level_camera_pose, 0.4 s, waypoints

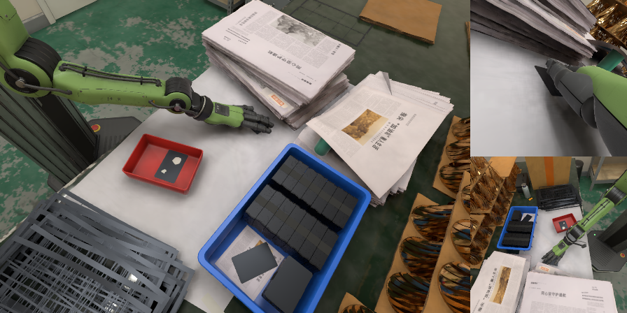R 47 604 448, 26 96 1, 96 -26 3, 31, tips 55 104 74, 27 144 96, 5 155 99, -18 146 96. Camera 1312, 6 86 51, 100 -7 0
R512651362526596501596474503031t500500500i500500500m500500500r500500500

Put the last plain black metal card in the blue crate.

R499652363524597502597476504029i500501497m500497503r500497503
